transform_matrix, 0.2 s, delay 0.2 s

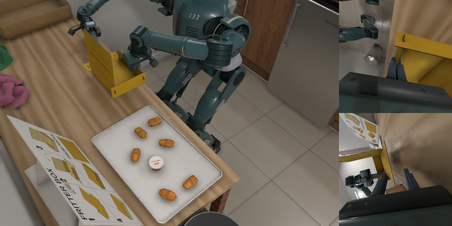R 459 -214 897, 21 91 -36, 1 -37 -93, 46. L 412 35 927, 0 -31 -95, 100 1 0, 1. Base. Camera 905 907 1777, -41 -52 -75, -80 60 1
right matrix: 0.978 0.010 0.210 0.459 -0.192 -0.368 0.910 -0.214 0.087 -0.930 -0.357 0.897; gripper: 0.046
left matrix: -0.007 1.000 -0.003 0.412 0.952 0.006 -0.308 0.035 -0.308 -0.005 -0.952 0.927; gripper: 0.001
base: 0.000 0.000 0.000

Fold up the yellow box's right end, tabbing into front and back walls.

right matrix: 0.978 0.010 0.210 0.461 -0.192 -0.368 0.910 -0.173 0.086 -0.930 -0.357 0.896; gripper: 0.051
left matrix: -0.007 1.000 -0.001 0.412 0.951 0.006 -0.308 0.035 -0.308 -0.003 -0.951 0.927; gripper: 0.000
